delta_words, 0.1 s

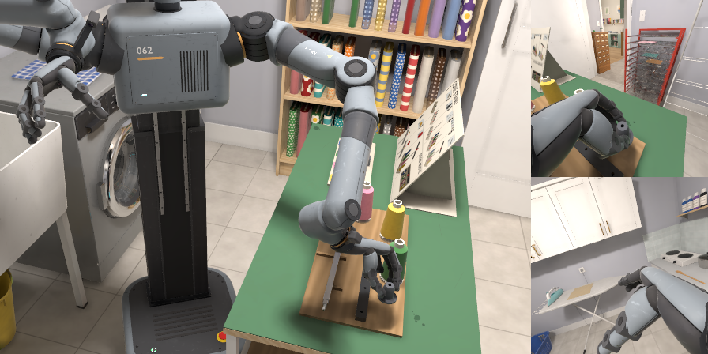R -315 424 818, 56 55 -62, -67 -14 -73, 96, tips 17 -13 122, 29 106 123, 6 107 125, -18 107 121. L 300 818 845, 34 82 -46, -80 0 -59, 17, tips 17 -29 123, 25 -63 124, 6 -62 124, -13 -40 59. Base. Camera 916, 2 54 84, 100 -4 0

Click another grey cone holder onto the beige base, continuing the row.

R right 0 L left 2 up 51 away 16 ccw 1 close 15t502487497i499507498m500506498r500500499 B500500500
